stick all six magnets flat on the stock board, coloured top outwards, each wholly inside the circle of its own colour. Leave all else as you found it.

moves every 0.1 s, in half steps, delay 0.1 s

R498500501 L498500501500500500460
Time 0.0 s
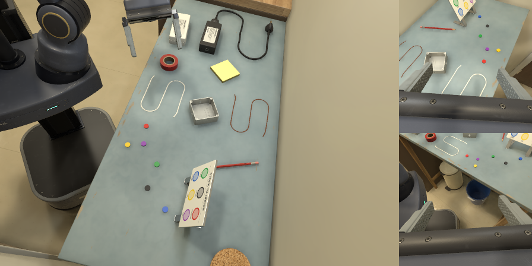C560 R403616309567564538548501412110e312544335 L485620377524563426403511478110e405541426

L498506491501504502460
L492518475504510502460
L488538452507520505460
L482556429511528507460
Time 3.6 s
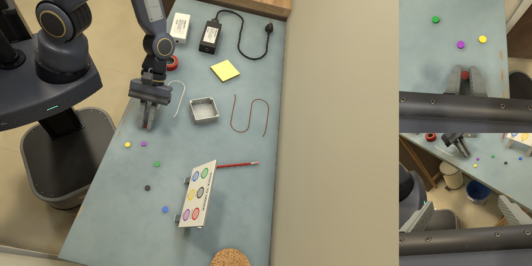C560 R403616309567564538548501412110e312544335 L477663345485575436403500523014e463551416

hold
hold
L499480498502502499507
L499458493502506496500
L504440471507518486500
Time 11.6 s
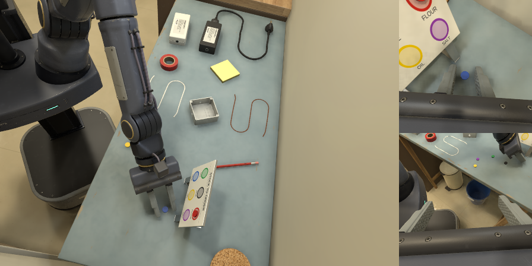C560 R403616308567564538548501412110e312544335 L495663284526571435407500463030e463562371

L498500501500500500470
hold
hold
hold
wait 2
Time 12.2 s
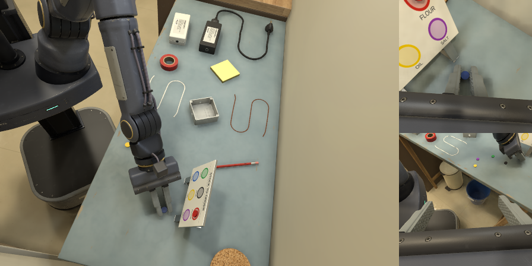C560 R403616308567564538548501412110e312544335 L495663284526571435407500463014e464562371

hold
hold
L500482503502500499507
L501460504503506497500
L498444510512526490500
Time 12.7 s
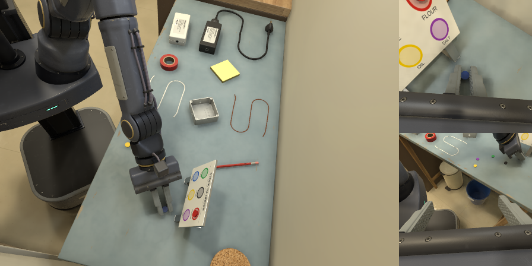C560 R403616308567564538548501412110e312544335 L495660284526572435407501464014e462559373

L500442518523546481500
L501448523532562473500e496482532
L500462528538574468500e501492523
L502474530541580465500e509500514
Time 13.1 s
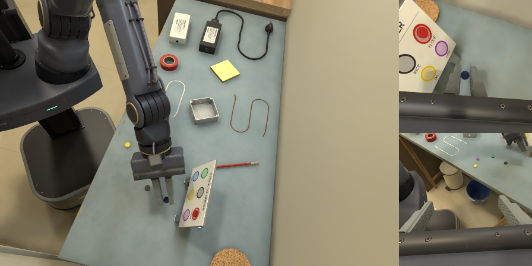C560 R403616309567564538548501412110e312544335 L495649288515580442402521504014e461555380

L504484533541580465500
L502488533543584464500
L500490531543580464500
L503490531543580464500
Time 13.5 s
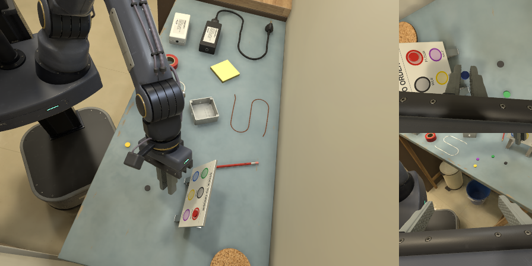C560 R403616309567564538548501412110e312544335 L496646295509593464433532567014e462556380

L509490532543582464500
L517496533541578465500
L527500529538574468500
L539508522532562473500
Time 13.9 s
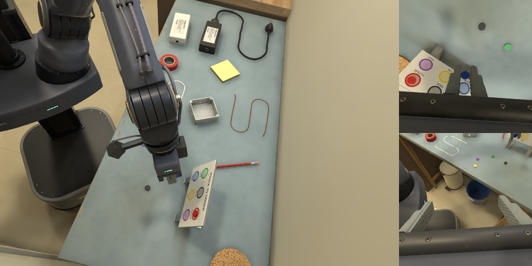C560 R403616309567564538548501412110e312544335 L499644302520597486493515599014e461557377

L546514514523546478500
L536514506512524487500
L524510501505508496500
L516508500
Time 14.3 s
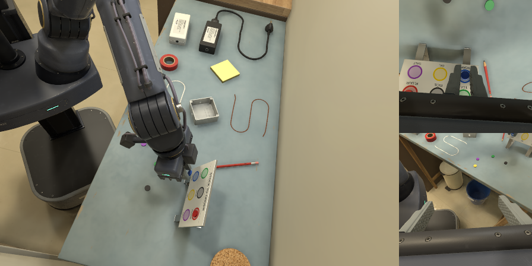C560 R403616308567564538548501412110e312544335 L508647304529595494523499597014e463560373

L512506498
L507504499
L504502499
hold
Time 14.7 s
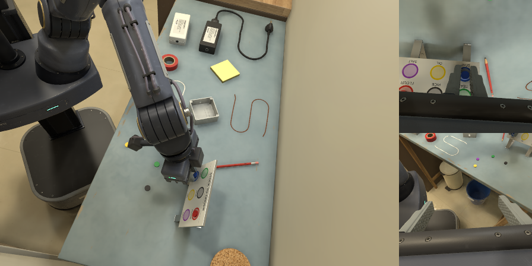C560 R403616309567564538548501412110e312544335 L510649304529595494523499597014e464561373

hold
hold
L501500502499500498516
hold
hold
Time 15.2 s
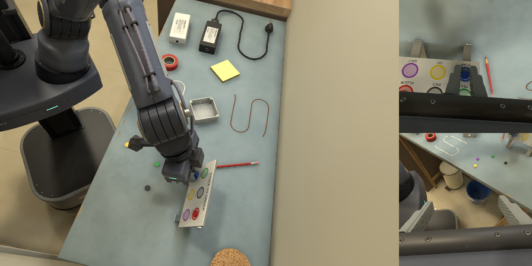C560 R403616309567564538548501412110e312544335 L510649303530595494523499597014e464561373

hold
hold
hold
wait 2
L484490506500498503500
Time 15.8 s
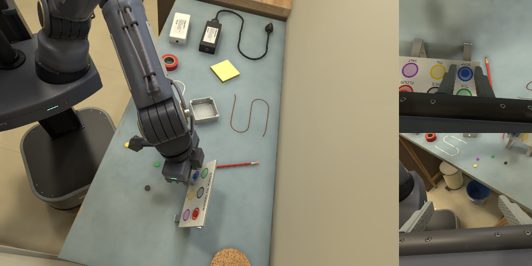C560 R403616308567564538548501412110e312544335 L511649303530595494523499597030e464561373

L467482507497494505500
L449478504489478515500
L438480500482460525500
L439486496476446536500
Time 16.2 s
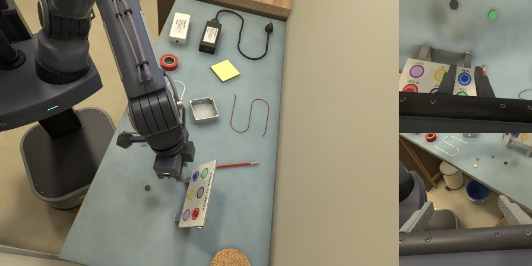C560 R403616309567564538548501412110e312544335 L501645304520597490506509599030e461557377

L445492491469434544500
L457498489468428548500e518498534
L466502487466426550500
L471504488466426550500
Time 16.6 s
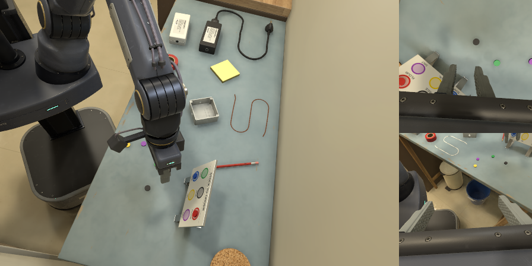C560 R403616309567564538548501412110e312544335 L491645301496595470449523583030e464556384

L470504489466428550500
L470512489468428548500
L473520489469432544500
L478532492474442538500
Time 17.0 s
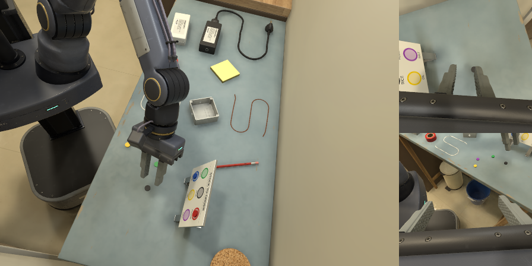C560 R403616309567564538548501412110e312544335 L484648298487581443408511537030e467555391

L485538497481458527500
L489536499487476516500
L493532501494488508500
L497516500497496503500
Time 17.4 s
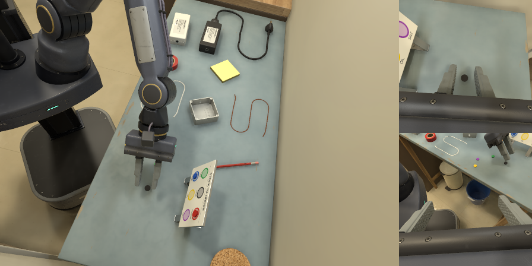C560 R403616309567564538548501412110e312544335 L482656298490573433401500515030e473560394

hold
hold
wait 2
L498514501
L498526501
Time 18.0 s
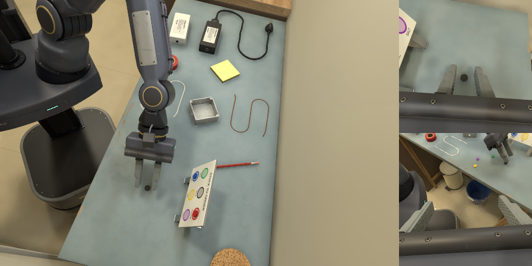C560 R403616309567564538548501412110e312544335 L482657298490573432401500515030e475561393

L498526501
L500520503
L498512501
L500506500
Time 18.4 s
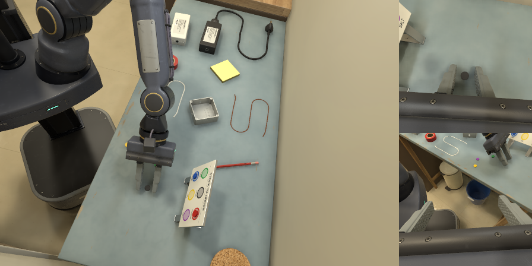C560 R403616309567564538548501412110e312544335 L482662298490573432401500515030e478565393

hold
hold
L498500501500500500470
hold
hold
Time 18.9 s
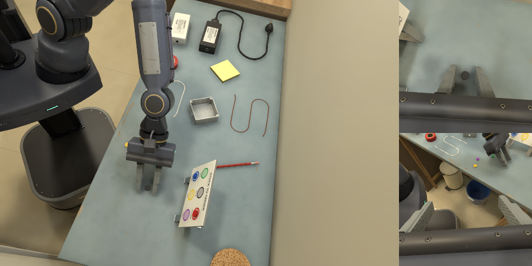C560 R403616309567564538548501412110e312544335 L482663297490573432401500515030e478565393

hold
hold
hold
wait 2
L498480501502500499507
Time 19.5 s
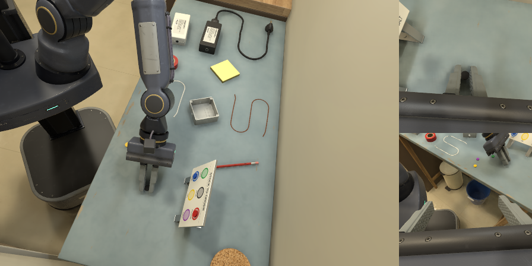C560 R403616309567564538548501412110e312544335 L482663298490573432401500515014e478565393

L501458502502506496500
L507440496510524484500
L515434493518542472500e445462473
L522438492527558461500e457478465
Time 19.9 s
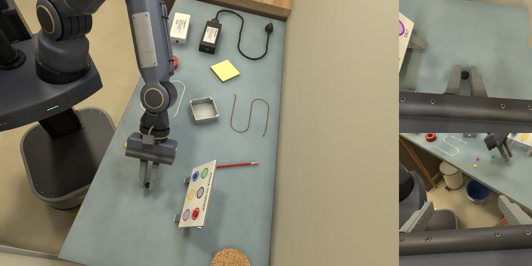C560 R403616309567564538548501412110e312544335 L483653297488577437404507527014e469557390

L529450494532568454500
L529462494534572450500
L529470494534574447500
L532472494534574447500
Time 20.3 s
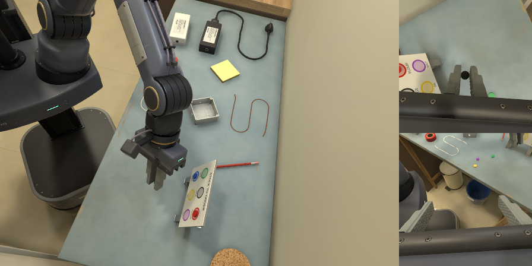C560 R403616308567564538548501412110e312544335 L490643295492593464437523574014e463557380

L535472494535574449500
L542476494534572450500
L550482491531568453500
L558494491526558462500
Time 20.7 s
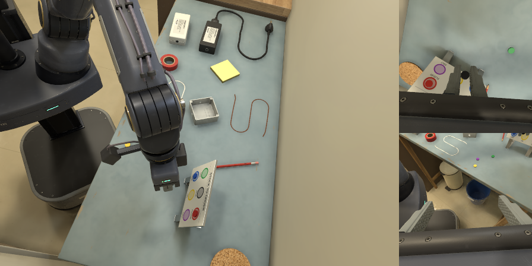C560 R403616308567564538548501412110e312544335 L499638294517598488496513599014e460560370

L556504489519540473500
L545510491510522484500
L527510495
L517508499
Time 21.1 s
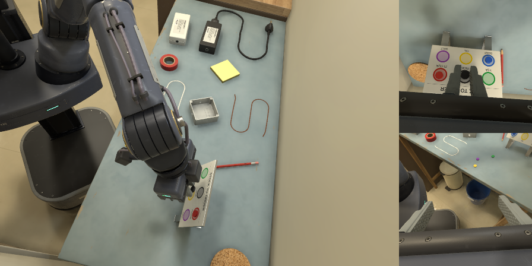C560 R403616308567564538548501412110e312544335 L509639291531595493523499597014e461564365

L513506500
L507504499
L506502500
L500500500500502500507
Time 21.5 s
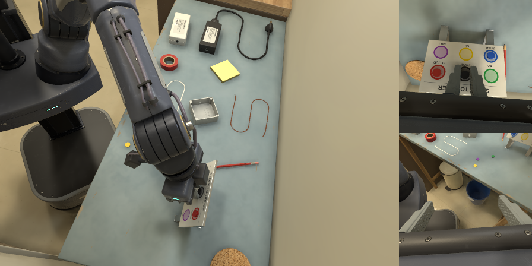C560 R403616309567564538548501412110e312544335 L512640291531595493522500597015e462565364

hold
hold
L501498502500498500507
hold
